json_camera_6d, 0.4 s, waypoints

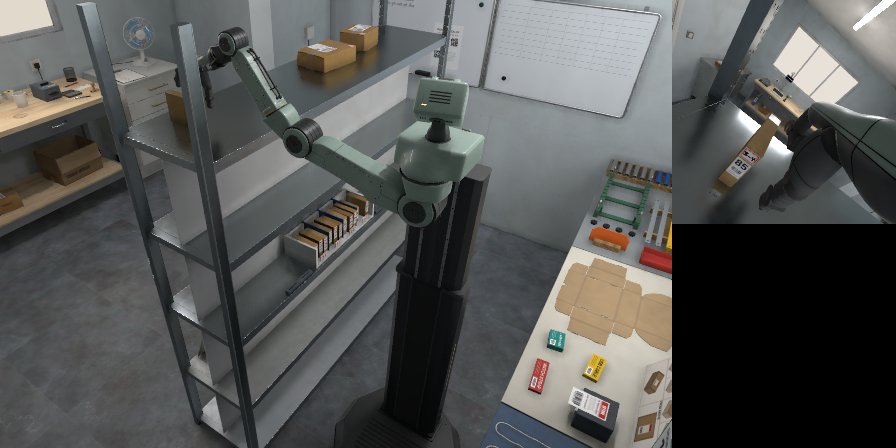R -461 -422 1589, -21 70 68, -84 -49 24, 82, tips 19 -6 148, 27 50 77, 5 141 148, -13 45 71. Base. Camera 1440, 1 -81 -58
{"arm": {"position": [-0.461, -0.422, 1.589], "rotation": [-0.501, 0.520, -0.692, -0.839, -0.488, 0.240], "gripper": 0.082, "thumb": [0.019, -0.006, 0.148], "index": [0.027, 0.050, 0.077], "middle": [0.005, 0.141, 0.148], "ring": [-0.013, 0.045, 0.071]}, "base": [0.000, 0.000, 0.000]}

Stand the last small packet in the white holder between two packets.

{"arm": {"position": [-0.491, -0.385, 1.558], "rotation": [-0.494, 0.521, -0.696, -0.843, -0.484, 0.236], "gripper": 0.082, "thumb": [0.019, -0.006, 0.148], "index": [0.027, 0.050, 0.078], "middle": [0.005, 0.142, 0.148], "ring": [-0.013, 0.045, 0.071]}, "base": [0.000, 0.000, 0.000]}
